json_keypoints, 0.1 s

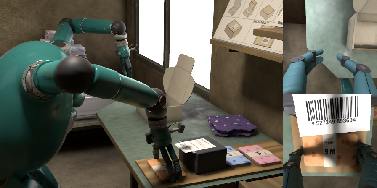R 445 -363 23, 18 4 -98, 21 -98 0, 126, tips 0 -78 144, 12 78 144, -12 78 145. L 412 384 165, 21 3 -98, 15 -99 0, 34, tips 0 26 145, 12 -25 147, -12 -25 147. Base. Camera 212 -1410 571, 14 95 -27, 99 -15 0
{"right": {"points": [422.9, -368.7, 141.2, 429.3, -292.1, 23.5, 460.6, -434.8, 23.1], "thumb": [0.0, -77.7, 143.6], "index": [11.5, 77.5, 144.1], "middle": [-11.5, 77.6, 144.6]}, "left": {"points": [386.4, 380.5, 281.9, 415.6, 357.0, 164.7, 407.7, 410.4, 164.5], "thumb": [0.0, 26.1, 145.3], "index": [11.5, -24.9, 146.8], "middle": [-11.5, -25.1, 146.9]}, "base": [0.0, 0.0, 0.000]}

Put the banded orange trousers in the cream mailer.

{"right": {"points": [422.9, -369.9, 142.1, 429.8, -295.3, 24.8, 460.0, -433.1, 23.8], "thumb": [0.0, -69.0, 147.1], "index": [11.5, 72.2, 146.4], "middle": [-11.5, 68.6, 147.6]}, "left": {"points": [386.4, 380.6, 282.1, 415.7, 357.0, 165.0, 407.7, 410.5, 164.7], "thumb": [0.0, 26.7, 145.8], "index": [11.5, -25.5, 146.9], "middle": [-11.5, -25.7, 147.0]}}
